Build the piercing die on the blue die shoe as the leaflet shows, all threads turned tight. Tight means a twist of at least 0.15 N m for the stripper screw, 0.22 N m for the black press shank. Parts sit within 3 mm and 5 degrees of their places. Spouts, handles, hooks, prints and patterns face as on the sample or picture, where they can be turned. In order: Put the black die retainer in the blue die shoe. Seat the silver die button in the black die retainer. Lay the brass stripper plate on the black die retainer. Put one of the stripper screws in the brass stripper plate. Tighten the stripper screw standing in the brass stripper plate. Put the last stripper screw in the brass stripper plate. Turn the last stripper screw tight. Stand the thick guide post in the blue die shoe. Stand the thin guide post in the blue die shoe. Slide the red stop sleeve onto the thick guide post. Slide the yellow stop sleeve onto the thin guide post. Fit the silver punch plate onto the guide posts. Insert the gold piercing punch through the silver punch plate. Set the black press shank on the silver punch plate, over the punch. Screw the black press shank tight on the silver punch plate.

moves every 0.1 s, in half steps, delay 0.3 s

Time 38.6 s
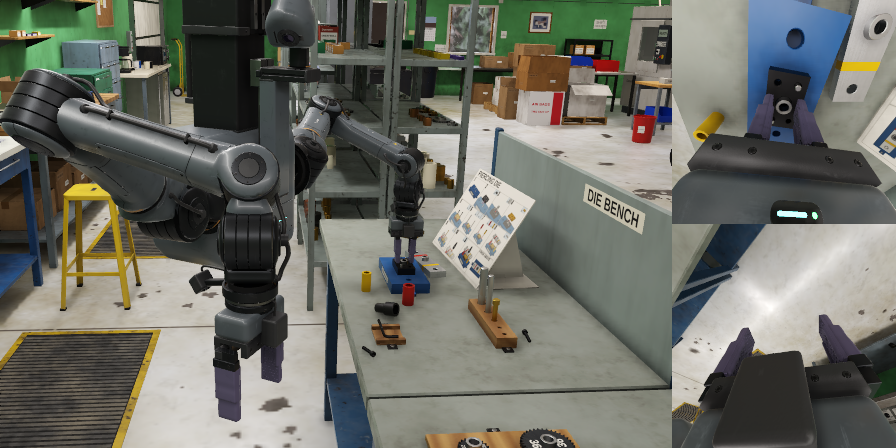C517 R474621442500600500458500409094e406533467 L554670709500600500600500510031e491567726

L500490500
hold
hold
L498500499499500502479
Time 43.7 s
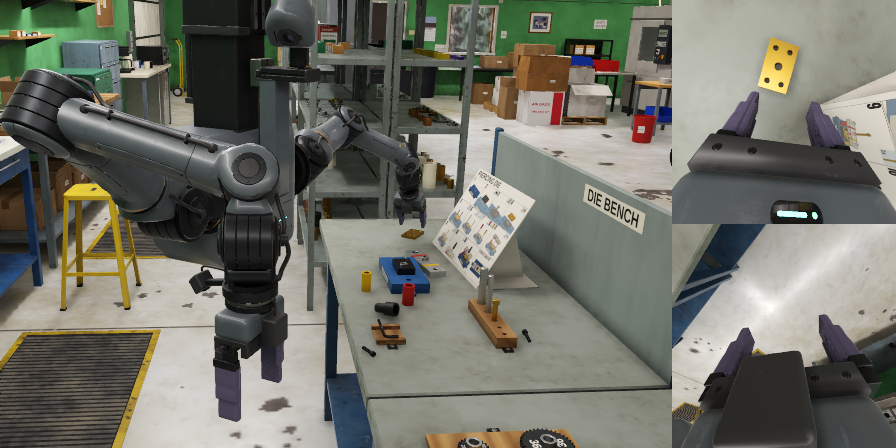C517 R474621442500600500458500409094e406533467 L571668802520588544591500459068e508576724

L509520518506506496500
hold
L502506501
hold
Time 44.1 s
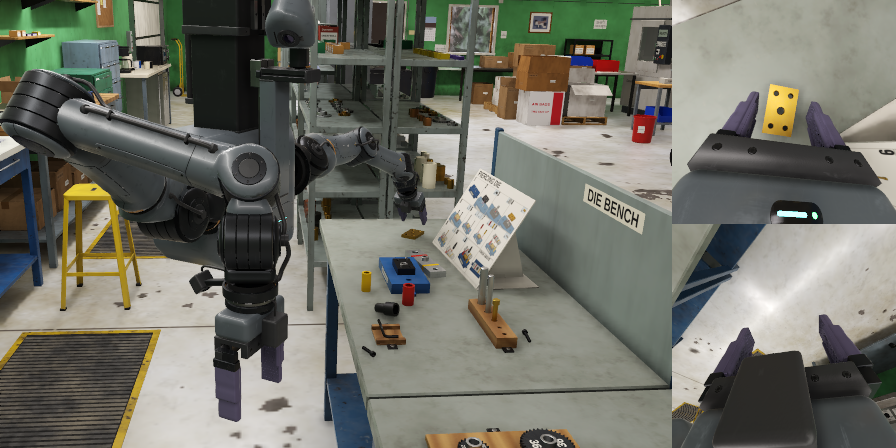C517 R474621442500600500458500409094e406533467 L575671817528583549587501450068e517589720

hold
hold
hold
hold
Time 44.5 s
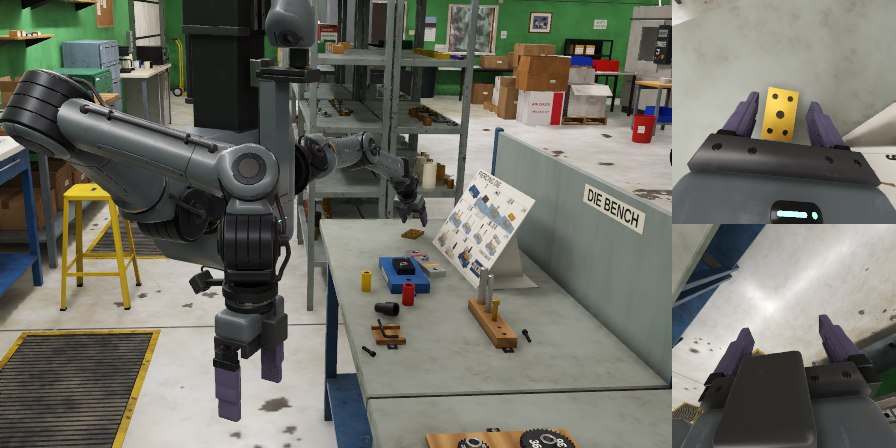C517 R474622442500600500458500409094e406533467 L575673818529582550586500450068e518591720

L500510500
L498520499
L499532497500502500500
L498536499
L498530499
L501520498
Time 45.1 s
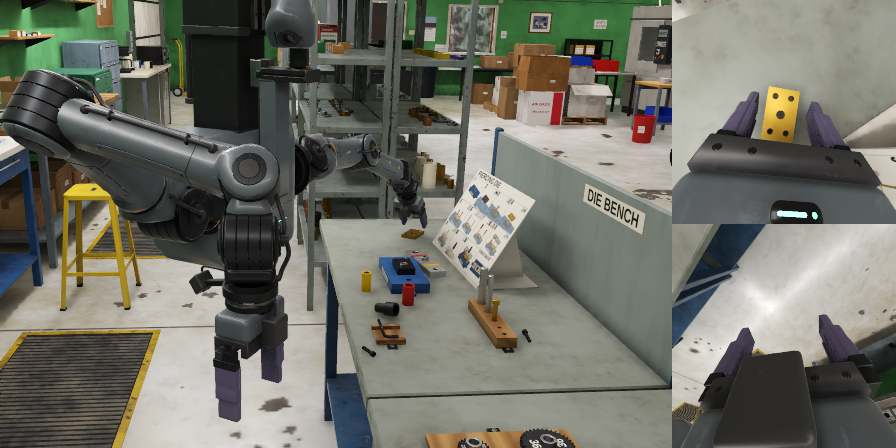C517 R474622442500600500458500409094e406533467 L575675818529582550586500450068e518592719

L502510501500500500500
L500504500
hold
L500500500500500500460
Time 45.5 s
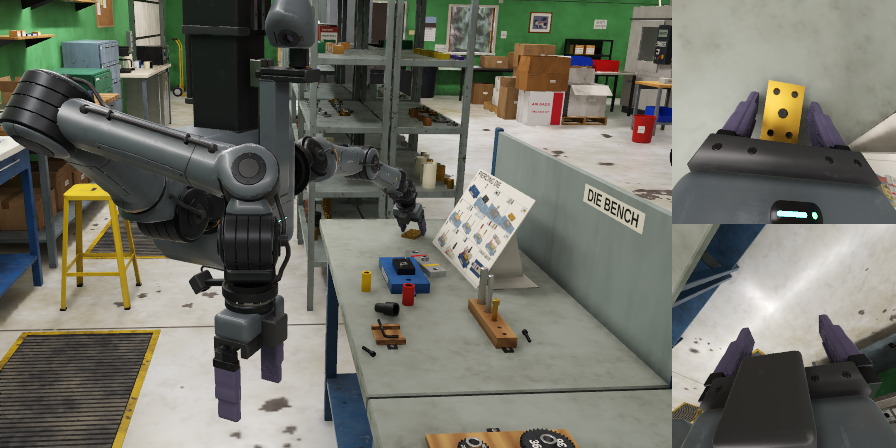C517 R474622442500600500458500409094e406533467 L575681818529582549586500449068e519599718

L500500500500500500460
L500500500500500500460
hold
L500500500500500500460
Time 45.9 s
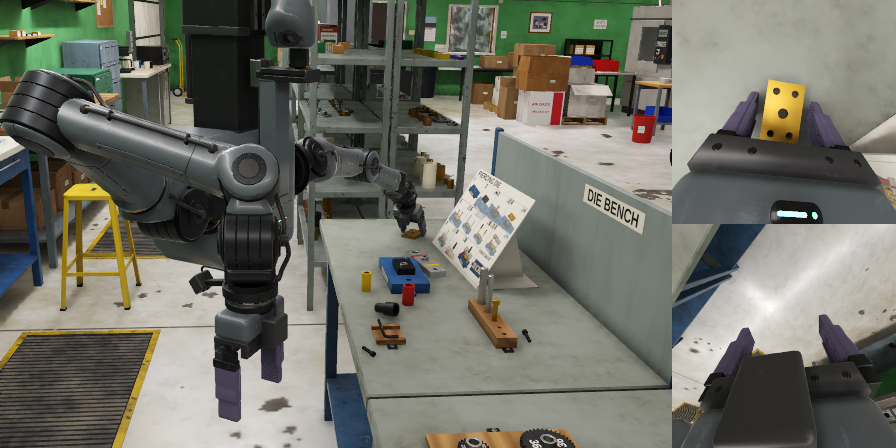C517 R474622442500600500458500409094e406533467 L575682818529582549586500449068e519600718

L500500500500500500490
L500500500500500500490
L500500500500500500490
hold
hold
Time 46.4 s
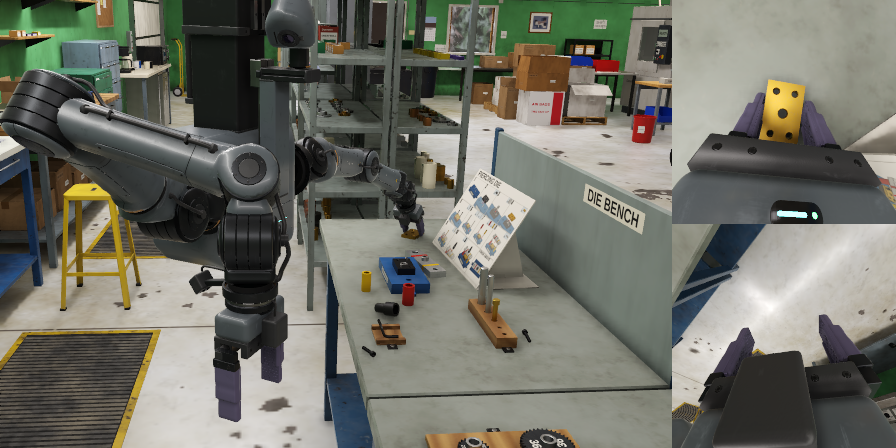C517 R474622442500600500458500409094e406533467 L575682818529582549586500449052e519600718

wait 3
L500490500500502500500
L501478498500506500500
L501466492500514500500
L498464480500524500500
L496468463500532500500
L494478449500534500500
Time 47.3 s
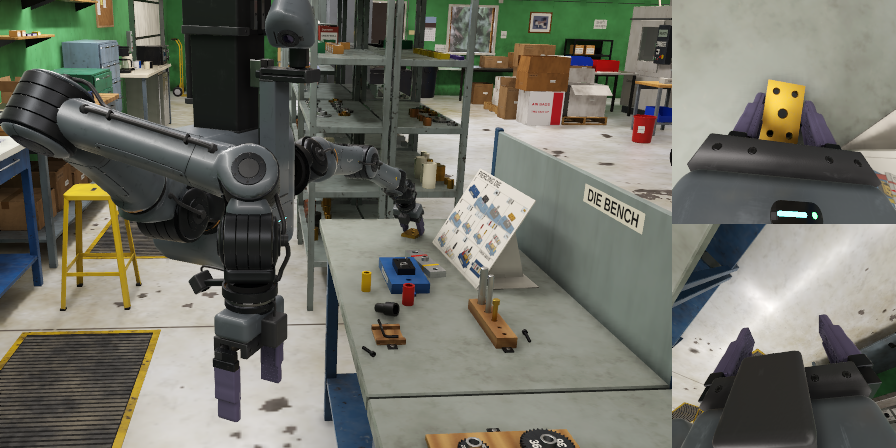C517 R474621442500600500458500409094e406533467 L575680817530582549585500447052e519597719

L496484442500536500500
L495488441500538500500
L493490441498538499500
L492492442498538499500
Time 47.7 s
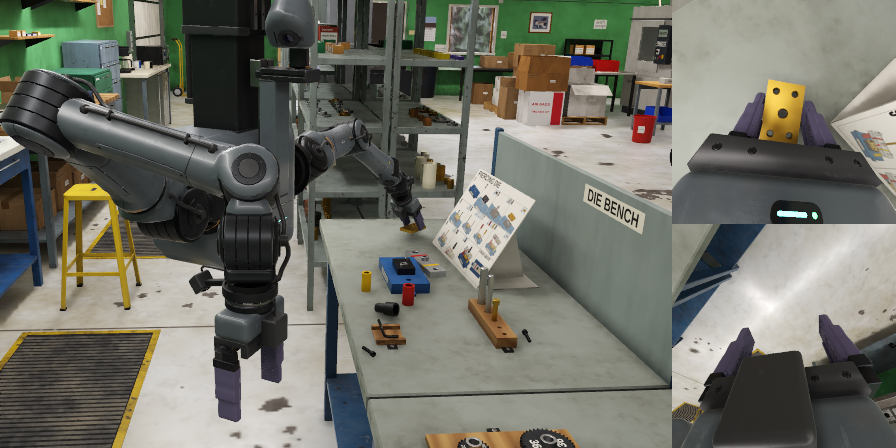C517 R474622442500600500458500409094e406533467 L574674810540582541572500430052e510580723

L492492442500536500500
L493490441500536500500
L493490441500538500500
L491492440500538500500
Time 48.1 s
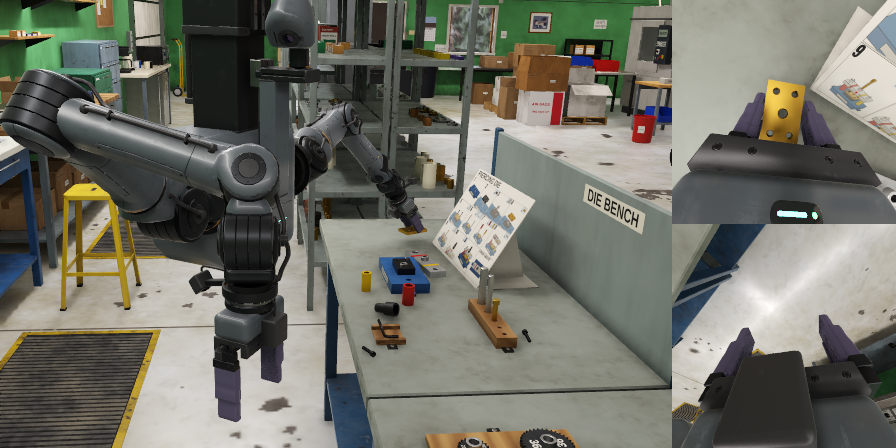C517 R474622442500600500458500409094e406533467 L573672797550582528549500413052e503570724

L491492440498536499500e484478499
L490492442497536501500e485482499
L490490442499538502500
L490490442500538500500
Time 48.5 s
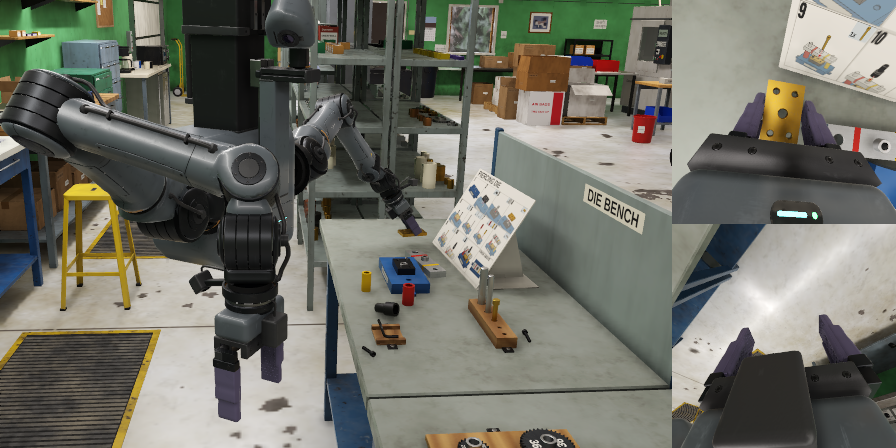C517 R474622442500600500458500409094e406533467 L571670782556582512520500402052e499562724

L490490442500536500500
L489492439500536500500
L489490439498536499500
L488490441498538499500
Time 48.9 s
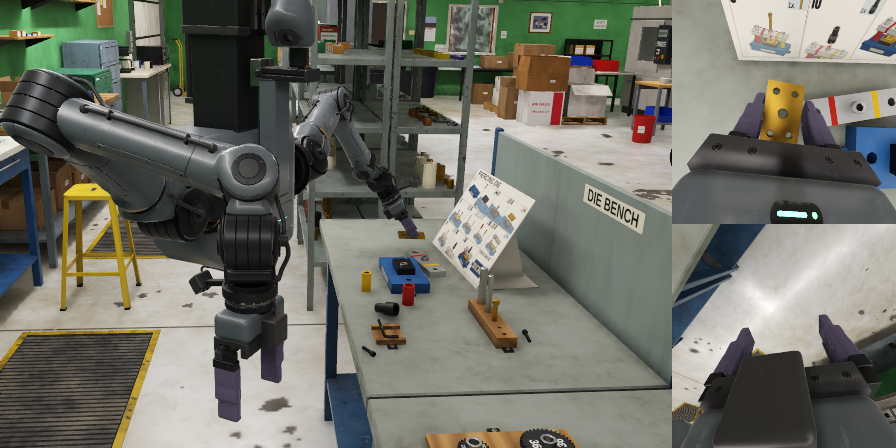C517 R474622442500600500458500409094e406533467 L569668770557582497495500400052e498559723

L488490441500538500500
L488492443500536500500
L488490441500536500500
L486490440500536500500
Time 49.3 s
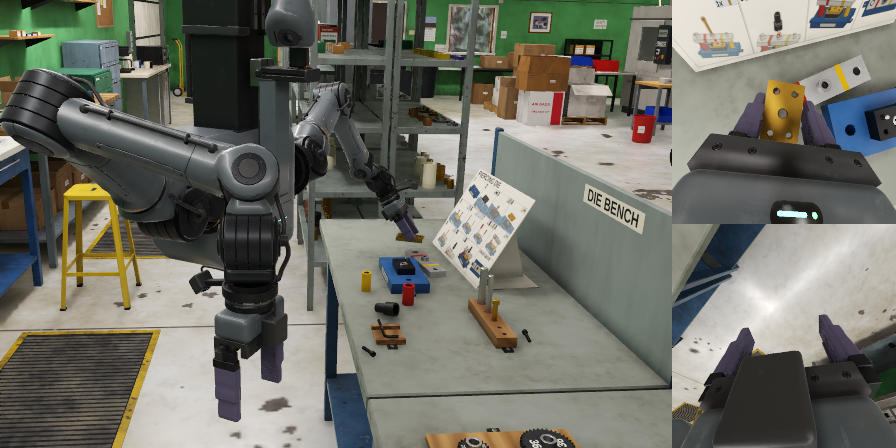C517 R474622442500600500458500409094e406533467 L566667757554582481467500405052e498555722

L488490441500536500500
L488492443498536499500e504486493
L486490442498538499500e504486493
L486490442500538500500e513482487
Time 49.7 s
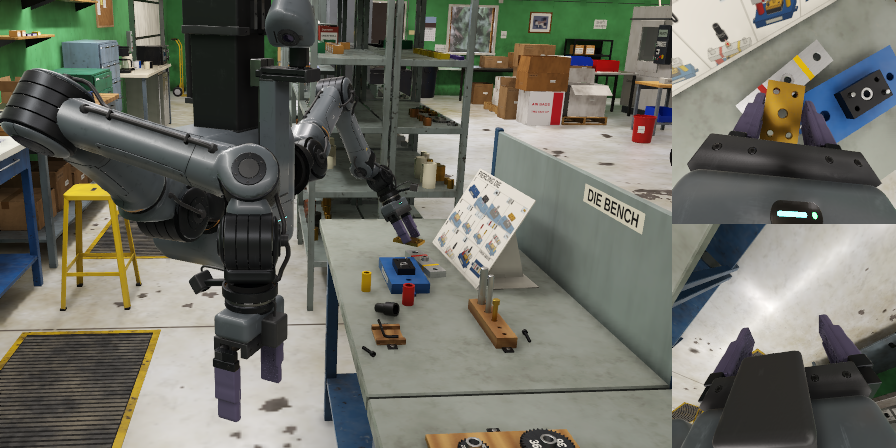C517 R474622442500600500458500409094e406533467 L563665743547582468443500418052e500551720

L486490442499536502500
L487490445499536502500
L485490444500536500500
L486492442500536500500
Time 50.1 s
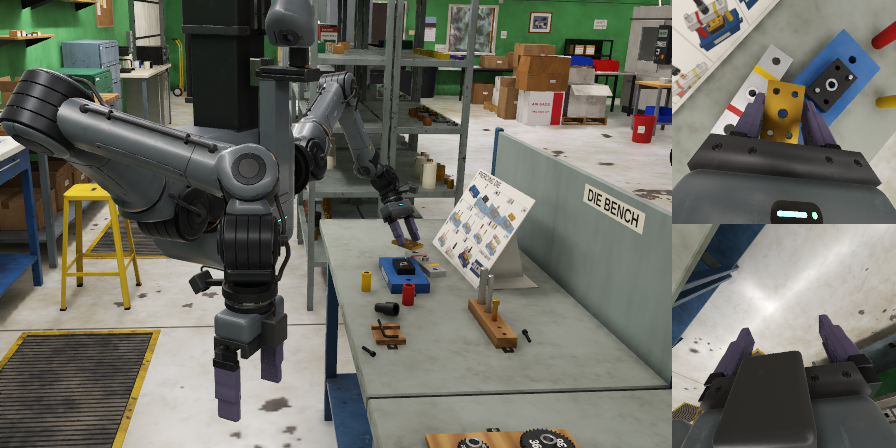C517 R474622442500600500458500409094e406533467 L560663730536582455422500438052e503547717

L485492444500536500500
L484492446498536499500
L488500456498532499500
L490508467500528500500
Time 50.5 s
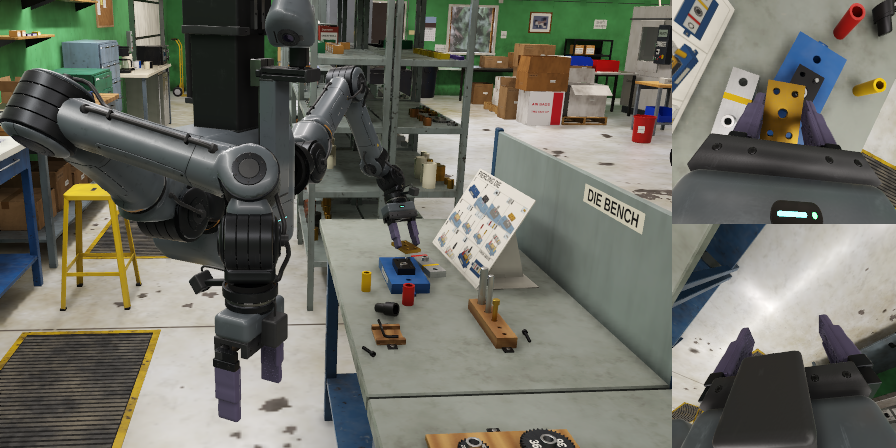C517 R474622442500600500458500409094e406533467 L557662718522582448408500461052e508543713

L494512479500520500500
L497510490500512500500
L499504497
L500500500
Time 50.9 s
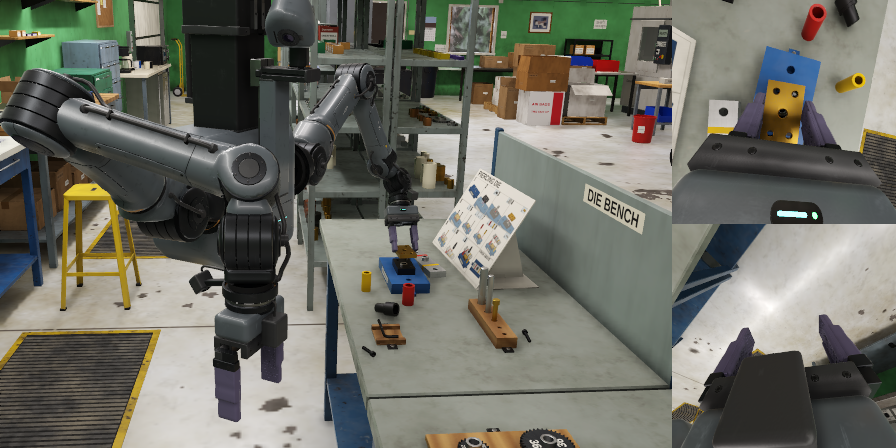C517 R474622442500600500458500409094e406533467 L554662708509582443401500485052e514541709

L500498500500500500500
hold
hold
hold
hold
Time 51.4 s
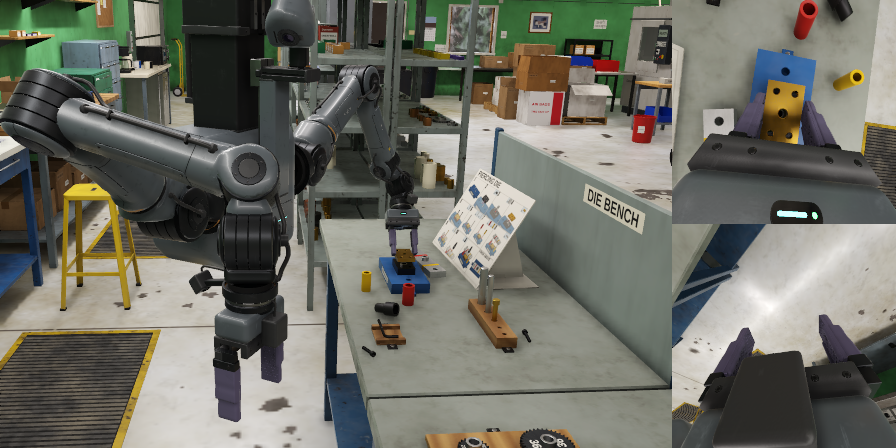C517 R474622442500600500458500409094e406533467 L554664706505582443400500491052e516542708

L501506503
L504516501
L504518501
L502514501
L499512502
L499512502
hold
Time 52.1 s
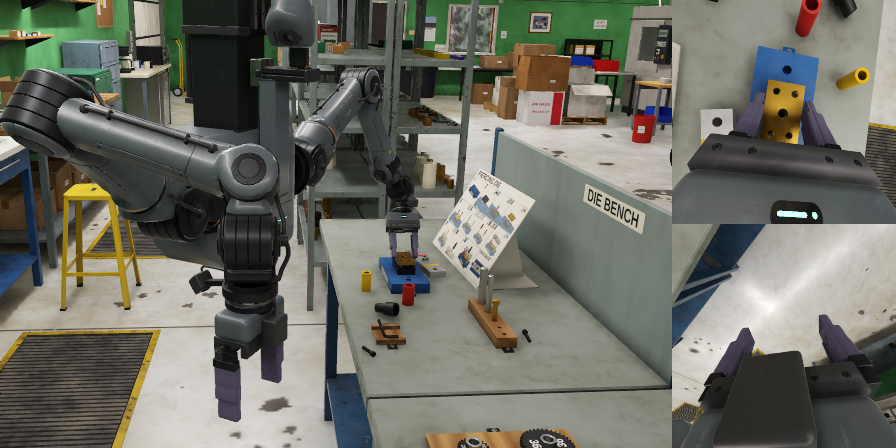C517 R474622442500600500458500409094e406533467 L554667706505582443400500491052e517544709

hold
L500502500500500500514
hold
hold
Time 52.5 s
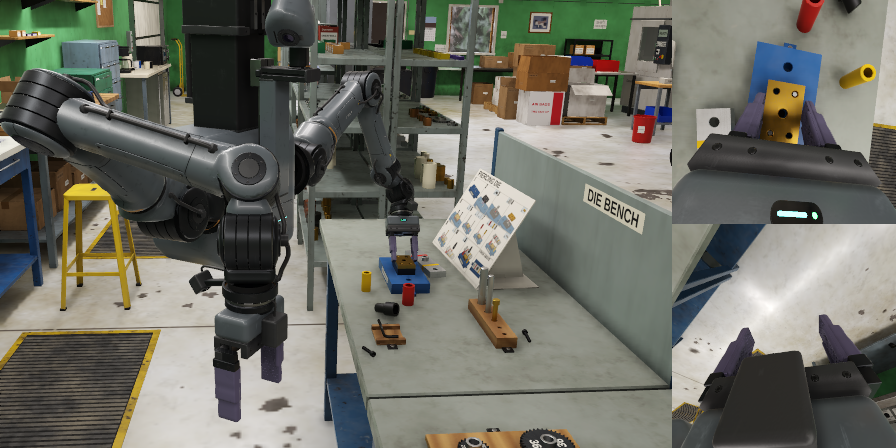C517 R474622442500600500458500409094e406533467 L554669706505582443400500491052e518546710

hold
hold
R500500500
hold
hold
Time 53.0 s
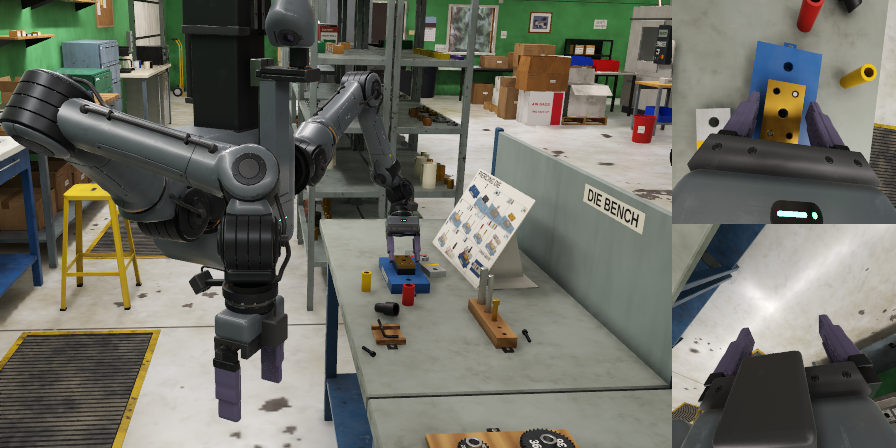C517 R474622442500600500458500409094e406533467 L554669706505582443400500491066e518546710

R500498500 L500498500
R500490500e500490500 L500490500e500490500
R500480500e500480500 L500480500e500480500
R500470500e500470500 L502470501e499470502
R500462500e500462500 L500462500e500462500
R500454500e499456502 L500454500e499454497
R500448500e501454504 L500448500e497450497
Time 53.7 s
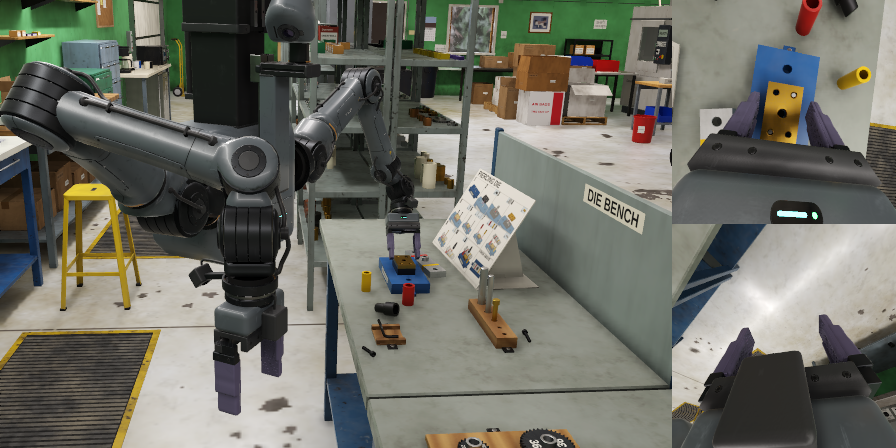C517 R474618442500600500458500409094e406531467 L554666706505582443400500491066e518544710

R500454500e499458502 L500454500e498454499
R500460500e500460500 L500460500e500460500
R500462500e500460500 L500462500e500462500
R500462500e500460500 L500462500e500462500
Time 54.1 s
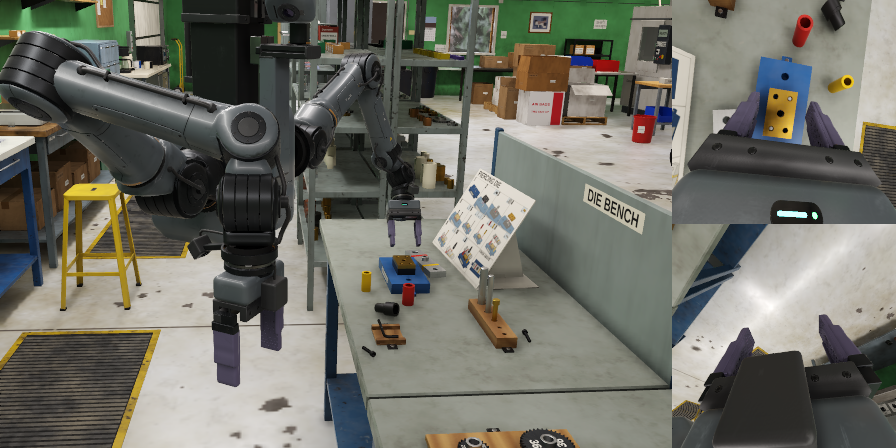C517 R474607442500600500458500409094e406519468 L554654706505582443400500491066e517532710

R500460500e501462498 L500460500e500460500
R500458500e500460500 L500458500e500458500
R500460500e500460500 L500460500e500460500
R500464500e501462498 L500464500e502462501
